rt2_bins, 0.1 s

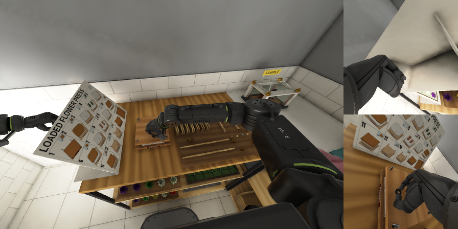R 474 20 901, -1 0 -100, 57 82 -1, 5, tips 15 25 91, 15 50 92, 6 37 56, -8 35 50, -18 34 45. L 548 433 968, 20 -34 -92, -46 80 -39, 0, tips 17 -37 68, 15 -40 104, 5 -37 63, -9 -34 56, -19 -33 51. Base. Head -10 46. Camera 133 -12 1396, 69 -12 -72, -17 -99 0

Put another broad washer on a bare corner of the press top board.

0 128 141 128 127 127 125 255 128 128 128 128 128 128 128 128 128 128 128 128 128 128 128 128 128 128 128 128 128 253 128 128 128 128 128 128 128 128 128 128 128 128 128 128 128 128 128 128 128 128
